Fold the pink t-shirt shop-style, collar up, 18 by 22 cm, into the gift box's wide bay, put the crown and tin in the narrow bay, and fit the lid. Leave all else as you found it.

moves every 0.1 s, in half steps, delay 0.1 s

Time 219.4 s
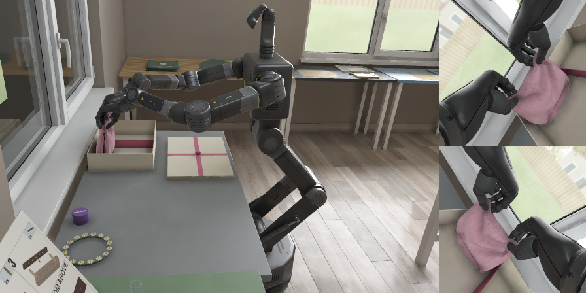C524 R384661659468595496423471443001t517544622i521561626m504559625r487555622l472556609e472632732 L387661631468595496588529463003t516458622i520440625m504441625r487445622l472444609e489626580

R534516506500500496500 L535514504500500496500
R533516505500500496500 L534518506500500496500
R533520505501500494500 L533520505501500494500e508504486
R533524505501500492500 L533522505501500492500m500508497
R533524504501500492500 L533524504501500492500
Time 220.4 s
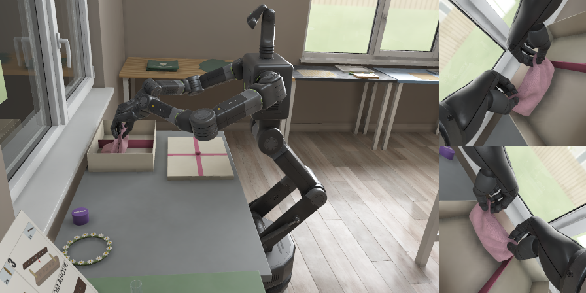C524 R399672661477597497420480443001t517544622i521561626m504559625r487555622l472556609e476640739 L402672633477597498591520464003t516459622i521441626m504441625r487445622l472444609e495631573

Rt502522489 Lr501502499
hold
hold
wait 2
R510504502500500496500 L510506502500500496500
R516512503500500491500 L516514503500500491500
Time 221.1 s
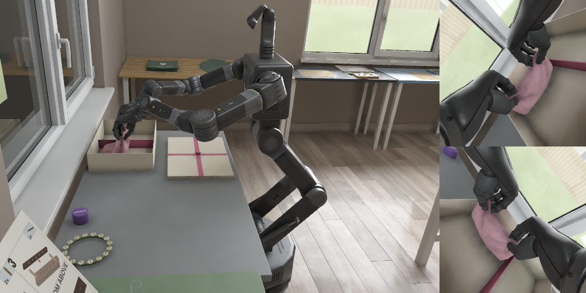C524 R401673661480598498420482443001t517544622i521561626m504559625r487555622l472556609e476640740 L404673633479598498591518464003t517459622i521441626m505442625r488446622l473445609e495631573

R523522503501500487500 L524522504501500487500
R526524505501500487500 L526522505501500487500
R531528505503500488500e503504503 L529526504503500488500
R531528505501500487500 L531526505501500487500
R529526504502500486500 L529528504502500486500
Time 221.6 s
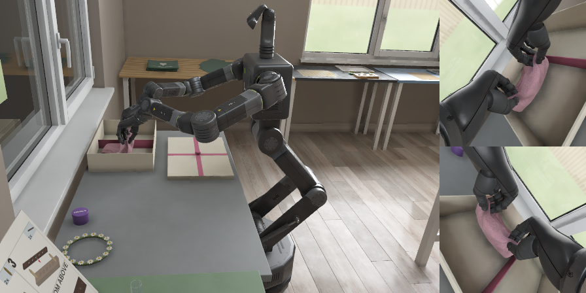C524 R406679662488599498419490443001t517544622i521561626m504559625r487555622l472556609e477642740 L409679634488599498593510464003t517459622i521441625m505442625r488446622l473445609e496632572

R526526505502500486500 L527526503502500486500
R524526504503500488500 L524526504501500487500
R524526504501500487500 L523524503501500487500t502476489
R525524502502500486500 L524524504501500487500
R523524503502500486500 L523524503503500488500
